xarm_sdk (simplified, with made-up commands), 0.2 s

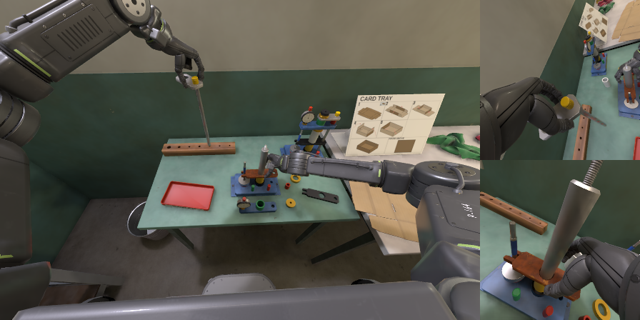R 536 -134 131, 2 36 -93, 100 -1 2, 54, tips 12 6 105, 20 72 106, 5 72 105, -9 34 55, -18 33 50. L 624 112 470, -1 0 -100, -70 72 0, 35, tips 14 -14 104, 20 -61 105, 6 -61 105, -8 -36 47, -18 -35 43. Base. Head -3 50. Camera 132 -4 687, 64 -3 -77, -5 -100 0
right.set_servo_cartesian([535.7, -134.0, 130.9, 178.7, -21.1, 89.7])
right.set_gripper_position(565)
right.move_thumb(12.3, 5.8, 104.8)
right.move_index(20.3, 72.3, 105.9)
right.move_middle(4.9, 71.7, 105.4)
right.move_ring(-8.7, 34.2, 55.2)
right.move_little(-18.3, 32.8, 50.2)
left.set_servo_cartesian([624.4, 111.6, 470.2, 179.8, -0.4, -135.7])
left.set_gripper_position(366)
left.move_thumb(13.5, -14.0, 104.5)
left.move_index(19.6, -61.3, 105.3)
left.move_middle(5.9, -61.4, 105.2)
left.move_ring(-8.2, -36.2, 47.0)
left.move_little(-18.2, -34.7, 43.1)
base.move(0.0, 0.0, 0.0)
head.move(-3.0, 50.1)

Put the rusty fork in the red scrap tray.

right.set_servo_cartesian([535.1, -128.1, 120.2, 178.7, -21.1, 89.7])
right.set_gripper_position(495)
right.move_thumb(12.3, 8.7, 104.8)
right.move_index(20.3, 69.3, 105.9)
right.move_middle(4.9, 67.1, 105.4)
right.move_ring(-8.8, 34.3, 54.7)
right.move_little(-18.1, 32.8, 50.2)
left.set_servo_cartesian([623.9, 111.6, 471.8, 179.8, -0.4, -135.7])
left.set_gripper_position(209)
left.move_thumb(15.5, -52.0, 90.5)
left.move_index(17.6, -40.4, 98.5)
left.move_middle(4.3, -42.6, 97.9)
left.move_ring(-8.3, -35.6, 46.6)
left.move_little(-17.9, -34.7, 43.1)
base.move(0.0, -0.1, 0.0)
head.move(-2.9, 50.1)
